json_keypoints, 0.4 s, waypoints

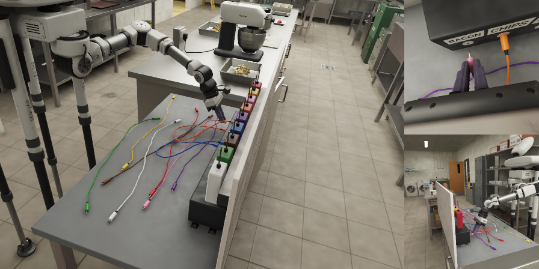R 782 269 50, 49 1 -87, 0 -100 -2, 10. Base. Camera 1002 -885 717, -22 81 -55, 95 31 9
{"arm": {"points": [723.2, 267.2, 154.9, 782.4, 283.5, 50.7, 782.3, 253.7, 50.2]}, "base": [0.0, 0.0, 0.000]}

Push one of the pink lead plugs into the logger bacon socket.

{"arm": {"points": [725.4, 267.4, 154.2, 784.6, 278.5, 49.9, 784.4, 258.1, 49.6]}, "base": [0.0, -0.1, 0.000]}
